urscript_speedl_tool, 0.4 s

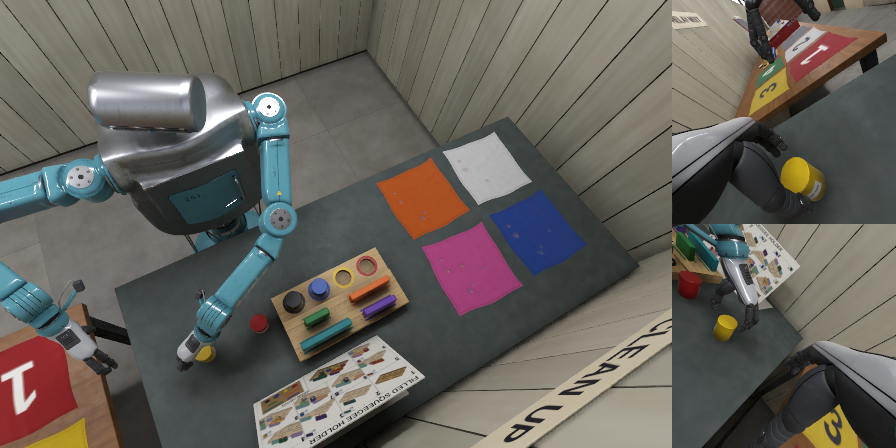R -552 1041 110, 1 100 0, 62 -1 -78, 96, tips 15 -12 123, 21 106 124, 4 106 125. L -327 1130 116, 0 100 0, 69 0 73, 70, tips 15 -4 124, 21 -89 125, 4 -89 126. Base. Camera 2016, 5 91 42, 100 -6 0

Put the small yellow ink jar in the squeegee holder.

speedl(in_tool([0.000, 0.000, 0.000, 0.00, 0.00, 0.00]), a=5) # right
rq_move(0) # right
set_thumb([0.000, 0.000, 0.000]) # right
set_index([0.000, 0.000, 0.000]) # right
set_middle([0.000, 0.000, 0.000]) # right
speedl(in_tool([-0.002, -0.001, 0.032, 0.00, 0.00, 0.00]), a=5) # left
rq_move(70) # left
set_thumb([0.000, 0.000, 0.000]) # left
set_index([0.000, 0.000, 0.000]) # left
set_middle([0.000, 0.000, 0.000]) # left
set_base([0.000, 0.000, 0.000])
